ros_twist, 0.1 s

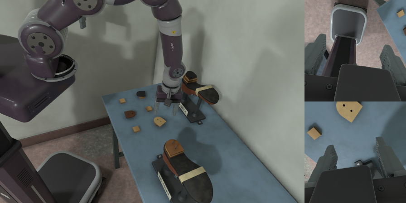R 265 -510 130, -1 1 -100, 38 -92 -1, 68. L 349 -34 372, 0 0 -100, 0 -100 0, 94. Base. Camera -311 -615 730, 70 20 -69, 36 -93 9

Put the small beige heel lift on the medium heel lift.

right_twist: {linear: {x: 0.077, y: 0.027, z: -0.122}, angular: {x: 0.00, y: 0.02, z: 1.82}}
right_gripper: {position: 0.068}
left_twist: {linear: {x: 0.000, y: 0.000, z: 0.000}, angular: {x: 0.00, y: 0.00, z: 0.00}}
left_gripper: {position: 0.094}
cmd_vel: {linear: {x: 0.000, y: 0.000}, angular: {z: 0.00}}
